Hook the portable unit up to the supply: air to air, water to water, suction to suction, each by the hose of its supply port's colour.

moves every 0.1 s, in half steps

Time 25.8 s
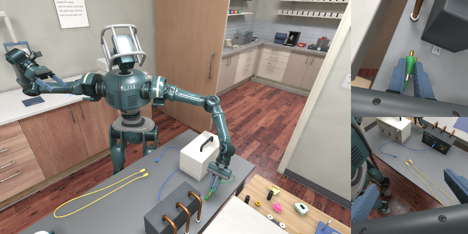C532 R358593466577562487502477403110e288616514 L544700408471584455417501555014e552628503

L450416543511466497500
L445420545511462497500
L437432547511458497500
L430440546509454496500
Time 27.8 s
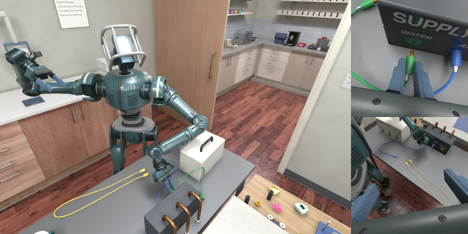C532 R358593466577562487502477403110e288616513 L495710411541581458429500429014e533649476

hold
hold
hold
hold
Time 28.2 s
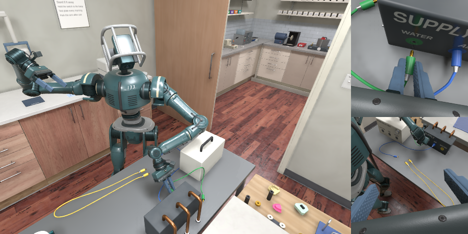C532 R358593466577562487502477403110e288616513 L495710411541581458429499429014e533649476

L506502494498498496500
L511502488495496493500
L512502486494498494500
L511502488
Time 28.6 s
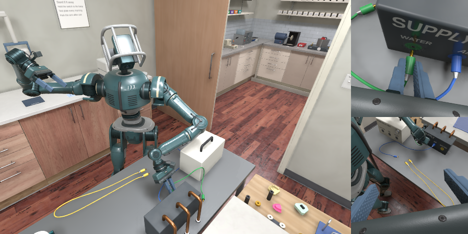C532 R358593466577562487502477403110e288616513 L497710409544578457430500428014e532649475

L511500488
L512500486
L515498486499498497500
L521498480496498495500
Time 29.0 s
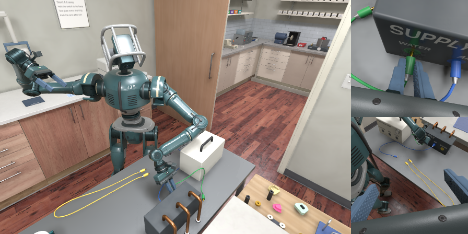C532 R357593466577562487502477403110e288616514 L498710408545578457430500428014e532649475

L523500476494498494500
L525498475494498494500
L531498469492496493500
L536496465491496492500
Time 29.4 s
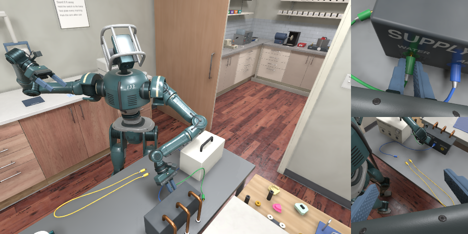C532 R357593467577562487502477403110e288616514 L499710407546578457431501427014e531649475

L536496465
hold
hold
hold
